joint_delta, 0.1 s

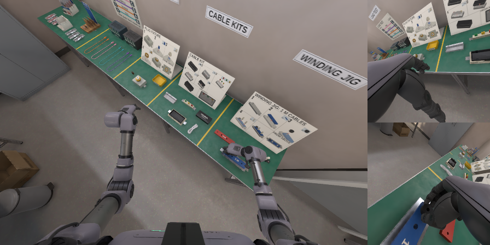R joints -8 21 83 59 -64 -78, 339 -325 46, -1 0 -100, 47 88 -1, 20, tips 14 28 124, 22 62 125, 5 64 124, -12 41 58, -27 39 53. L joints 10 8 97 7 -70 1, 536 315 236, 0 0 -100, -100 0 0, 96, tips 15 12 123, 26 -105 124, 5 -106 125, -16 -106 122, -40 -102 103. Torso joints 680. Base. Camera 216 1 967, 36 1 -93, 2 -100 0

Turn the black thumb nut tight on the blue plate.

R422464570362683804485t507540480i498479491m500482491r500501499l500501498 L501500499499500500500 B500500500
